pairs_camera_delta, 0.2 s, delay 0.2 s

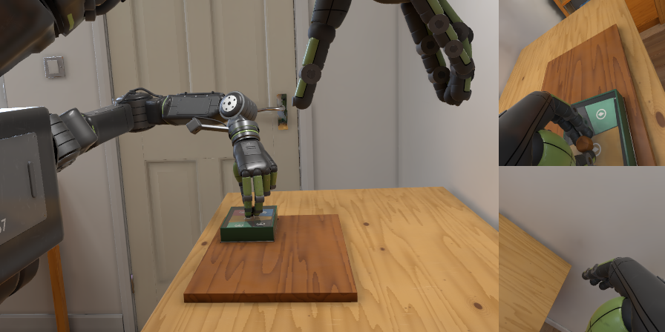R 103 -61 415, 5 98 18, 99 -3 -11, 96, tips 15 -12 123, 21 106 124, 4 106 125, -13 107 122, -28 104 102. L 1 86 1015, 6 99 16, -26 -14 96, 11, tips 15 -33 123, 23 -60 125, 5 -59 124, -10 -43 56, -22 -42 51. Base. Camera 324, -5 -98 -18

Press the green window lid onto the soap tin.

R: position x=+0 y=+0 z=+0 rotation rx=+0.0 ry=+0.0 rz=+0.1 | L: position x=-1 y=+20 z=+4 rotation rx=+0.0 ry=+0.1 rz=+0.5 grip=-11 thumb thumb_x=+3 thumb_y=-19 thumb_z=-6 index index_x=-1 index_y=+8 index_z=-3 middle middle_x=+0 middle_y=+7 middle_z=-3 ring ring_x=+0 ring_y=+1 ring_z=+0 little little_x=+1 little_y=+0 little_z=+0 | base forward=+0 left=+0 turn_left=+0.0
